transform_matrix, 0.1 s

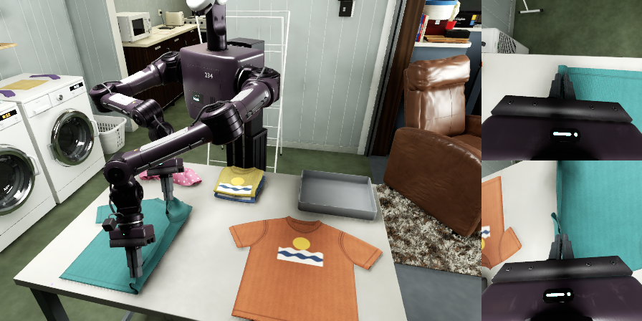R 435 109 908, 34 42 -84, 43 -87 -25, 2. L 655 228 845, 34 42 -84, 43 -87 -25, 4. Base. Camera 909 801 1513, -67 -55 -51, -63 78 -1
right matrix: 0.833 0.433 0.344 0.435 0.278 -0.865 0.418 0.109 0.478 -0.253 -0.841 0.908; gripper: 0.002
left matrix: 0.833 0.434 0.342 0.655 0.280 -0.865 0.416 0.228 0.476 -0.251 -0.843 0.845; gripper: 0.004
base: 0.000 0.000 0.000

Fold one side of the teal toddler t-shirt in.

right matrix: 0.839 0.430 0.333 0.446 0.260 -0.855 0.449 0.084 0.478 -0.290 -0.829 0.900; gripper: 0.000
left matrix: 0.839 0.431 0.332 0.659 0.262 -0.855 0.447 0.220 0.476 -0.288 -0.831 0.844; gripper: 0.007
